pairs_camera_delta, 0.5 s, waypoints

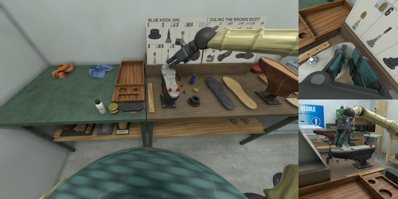R 144 -236 645, -44 14 89, 75 -50 44, 18. Camera 501, 0 -66 -75

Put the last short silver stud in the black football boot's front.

position x=+1 y=+3 z=+4 rotation rx=-0.1 ry=+0.0 rz=+0.0 grip=-18
